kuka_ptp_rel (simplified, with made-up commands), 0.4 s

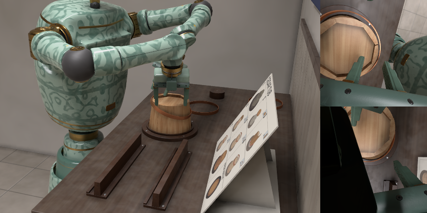R joints 101 32 -86 99 -105 100 95, 475 -73 148, -15 27 -95, 86 51 1, 85. L joints 116 18 -104 104 150 -89 25, 379 11 150, -34 -13 -93, -91 -18 36, 41. Torso joints 264. Base. Camera 1056 -1100 586, -48 80 -36, 85 52 2

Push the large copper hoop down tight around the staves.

R: PTP_REL {A1 -0.03, A2 0.14, A3 0.01, A4 0.03, A5 0.03, A6 -0.02, A7 -0.12}
L: PTP_REL {A1 -2.76, A2 18.88, A3 4.86, A4 12.84, A5 -19.08, A6 4.90, A7 -12.91}
L: GRIP(90.1)
